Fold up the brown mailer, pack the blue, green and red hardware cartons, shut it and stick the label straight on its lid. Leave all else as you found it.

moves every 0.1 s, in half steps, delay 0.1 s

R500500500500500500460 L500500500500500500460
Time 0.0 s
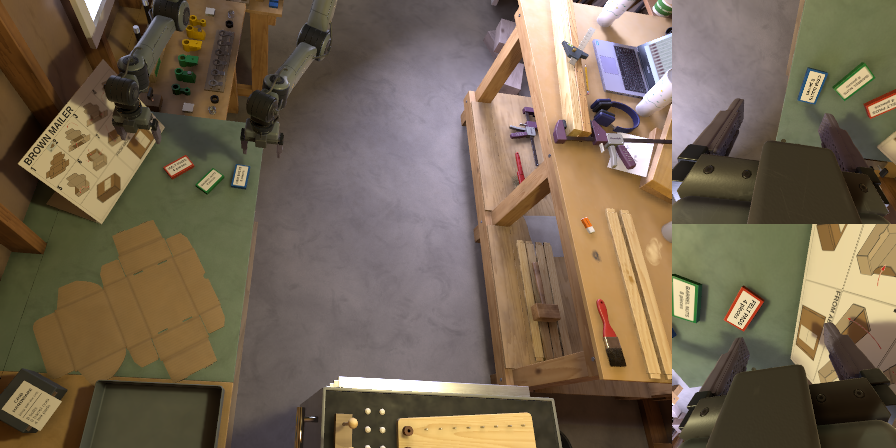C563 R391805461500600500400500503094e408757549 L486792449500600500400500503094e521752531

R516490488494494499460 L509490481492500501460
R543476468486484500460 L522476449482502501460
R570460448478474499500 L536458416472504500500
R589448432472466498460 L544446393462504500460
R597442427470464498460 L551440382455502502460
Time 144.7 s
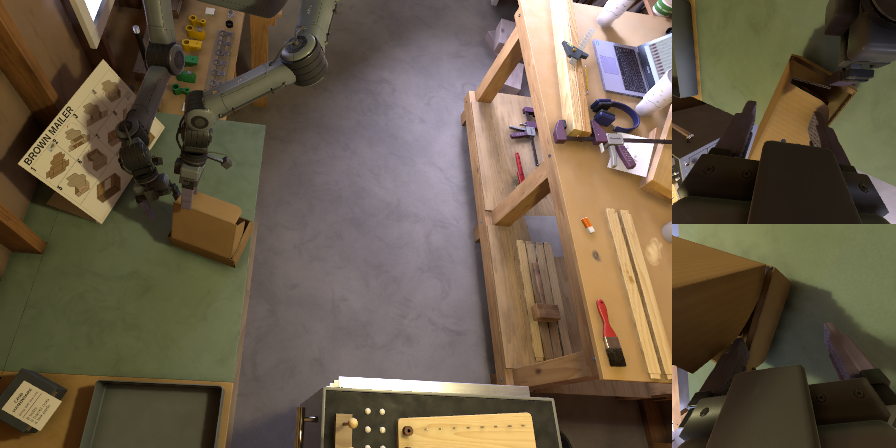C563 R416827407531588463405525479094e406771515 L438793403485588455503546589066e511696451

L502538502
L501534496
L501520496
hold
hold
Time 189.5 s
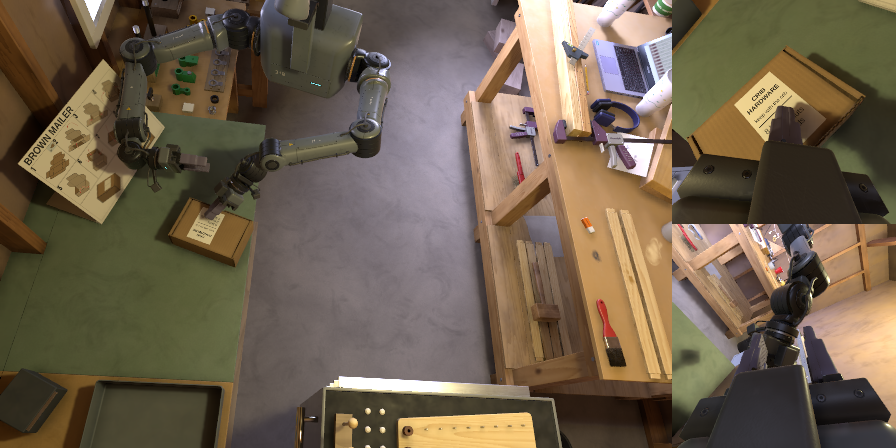C563 R447792433600500495499403474047e381785525 L447822404438560449466537586000e563765452

L500520502
hold
hold
hold
hold
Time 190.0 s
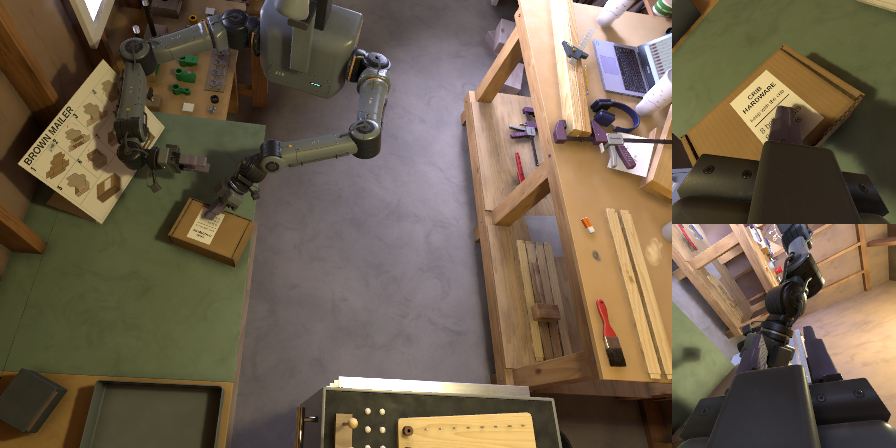C563 R447791433600500495499403474047e381785525 L447822404438559449465538586000e563766452

hold
hold
hold
R501500504
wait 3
L504496503503500496540
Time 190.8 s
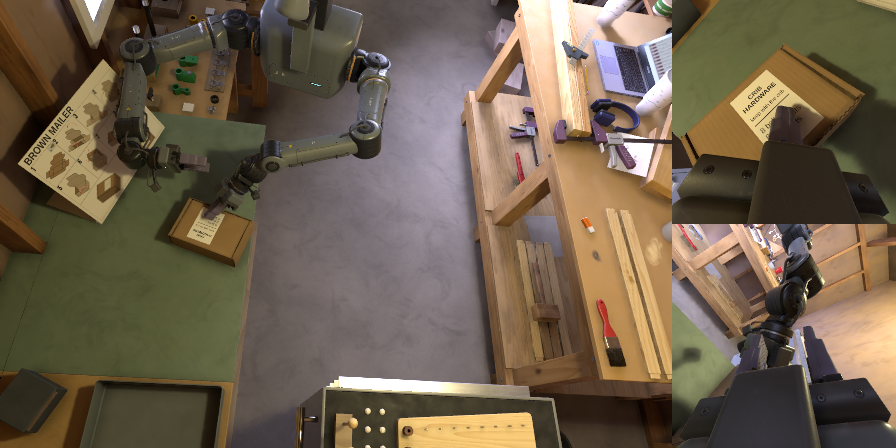C563 R447791433600500495499403474047e381785526 L447822404438559449465538586000e563766452

L510474501503500496540
L529460494500500500540
L557464486500500500540e557476500
L588474480500500500540e581482500
L610484478500500500539e604488505
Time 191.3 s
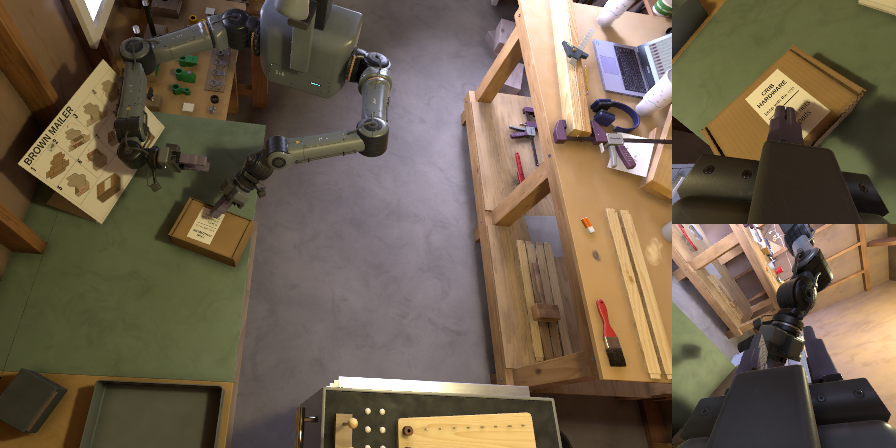C563 R447791433600500495499403474047e381785526 L456815402438560449466537586015e575761452

L617494476e606498509
L608498477e597504514
L583498482e575504515
L556498488e551502513
L527500494
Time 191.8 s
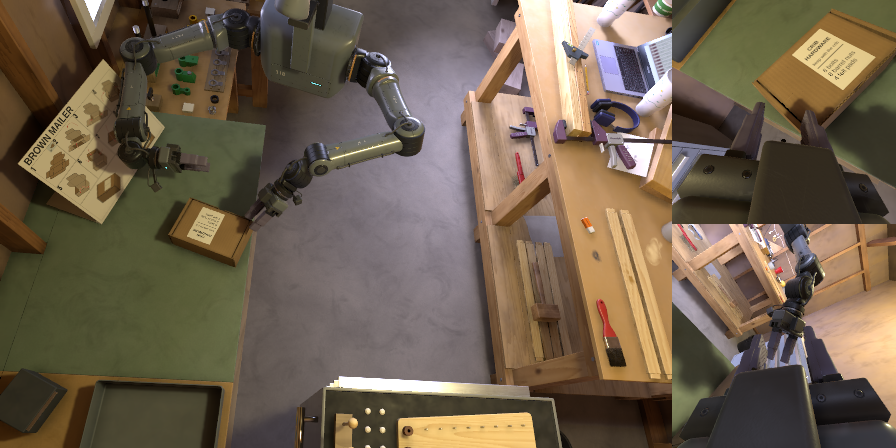C563 R447791433600500495499403474047e381785526 L484813396438560449466537586046e599761455

hold
L500500500
hold
hold
hold
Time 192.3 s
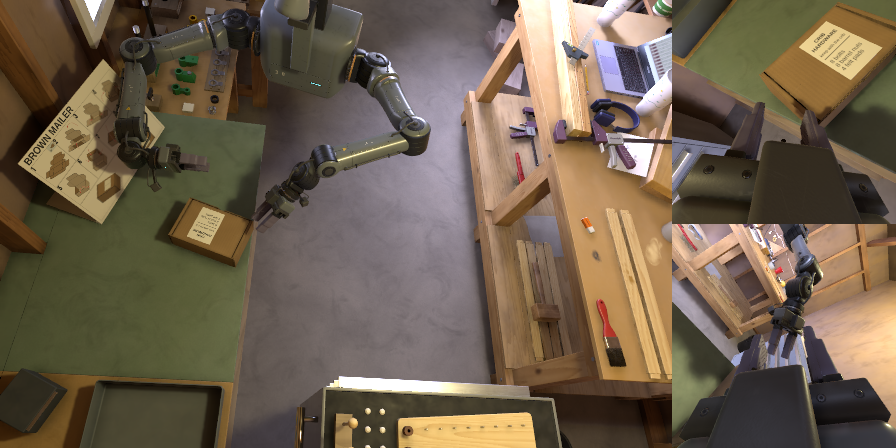C563 R447791433600500495499403474047e381785526 L486814396438560449466537586046e600761455

hold
hold
hold
hold
hold
